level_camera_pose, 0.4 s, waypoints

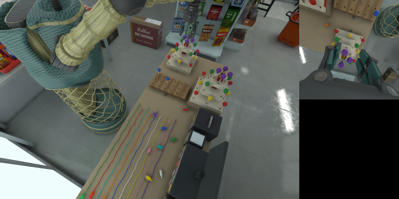R 253 568 847, 3 100 1, -89 2 45, 55. Base. Camera 1704, 2 86 51, 100 -2 0
R563642462503600501411502545055 B500500500

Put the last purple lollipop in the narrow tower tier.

R554634459501600500411500545060
